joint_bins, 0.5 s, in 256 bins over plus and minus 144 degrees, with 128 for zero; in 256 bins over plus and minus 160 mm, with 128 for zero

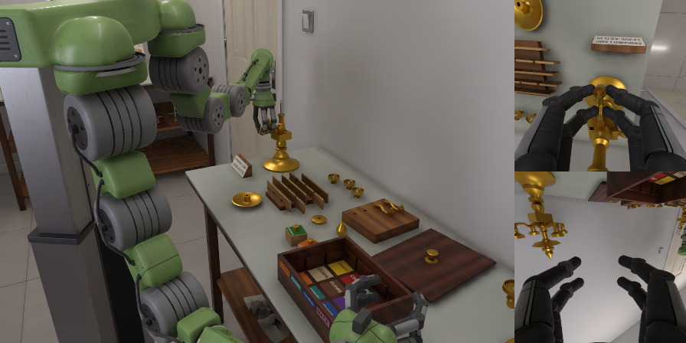R joints 40 9 14 79 134 -122 -126, 544 -259 1005, 52 85 0, -85 52 0, 54, tips 18 -35 146, 18 35 147, -18 35 147, -18 -34 147. L joints 76 34 41 33 65 -148 -73, 228 724 941, 5 -9 -99, -52 85 -11, 12, tips 19 14 146, 18 -14 146, -18 -9 146, -18 11 146. Torso joints 693. Base. Camera 406 -842 1495, -12 90 -42, 99 12 -2

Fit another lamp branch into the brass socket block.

128 129 126 129 128 128 128 109 128 128 128 128 128 128 128 128 128 128 128 128 127 127 136 121 129 127 130 44 128 140 131 128 113 133 128 114 132 128 144 133 128 128 128 128
